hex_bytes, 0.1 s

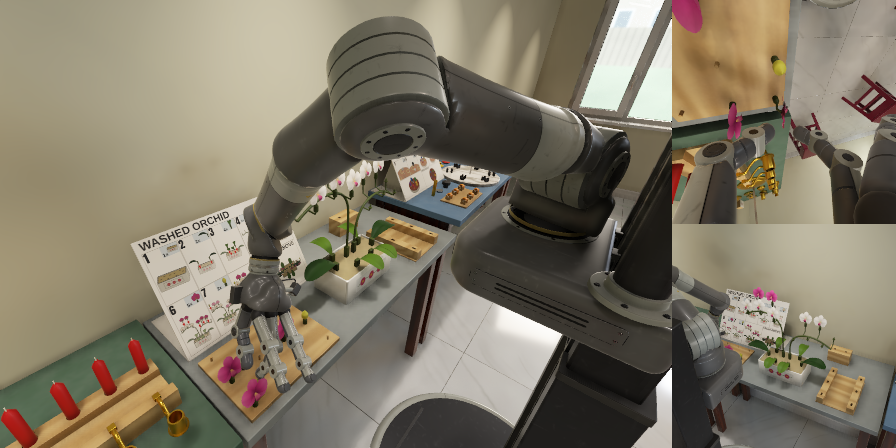R -143 541 418, -7 86 -51, 74 -30 -61, 24, tips 0 -24 176, 30 123 159, 0 23 178, -30 124 157. Base. Camera 642, 1 48 88, 100 -3 0

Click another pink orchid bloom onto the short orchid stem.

8037FE8267FC7F37FEDBB80081A7FF8008008008007D9800800800800800800800
